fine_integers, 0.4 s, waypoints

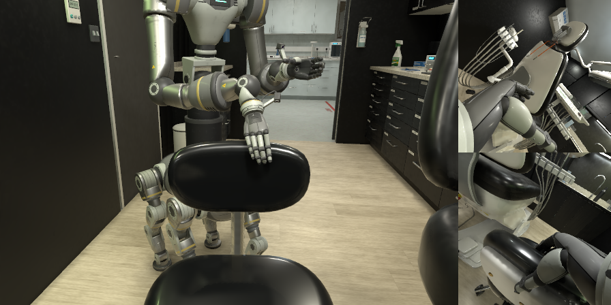R 571 -145 795, 16 18 -97, 77 -64 2, 67, tips 16 2 107, 16 81 107, 2 82 105, -11 84 103, -23 82 89. L 542 9 1035, 55 -82 16, -83 -56 -1, 81, tips 13 10 103, 18 -89 104, 3 -89 105, -11 -90 102, -24 -88 86. Camera 1166 -722 1062, -76 57 -30, 60 80 0
57114,-14470,79548,-27429,-12940,-3443,6665,1586,218,10653,1633,8058,10659,200,8228,10537,-1125,8372,10293,-2333,8175,8895,54174,872,103460,14768,-8012,17379,8060,1260,1028,10332,1775,-8898,10428,333,-8947,10526,-1057,-9014,10208,-2360,-8786,8575

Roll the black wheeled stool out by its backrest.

56974,-13673,79456,-27301,-13001,-3375,5204,1140,4955,9750,1655,5728,10780,313,6825,10497,-1050,7959,10363,-2325,7840,9043,54211,864,103473,14763,-8016,17373,8060,1260,1028,10332,1775,-8898,10428,333,-8947,10526,-1057,-9014,10208,-2360,-8786,8575
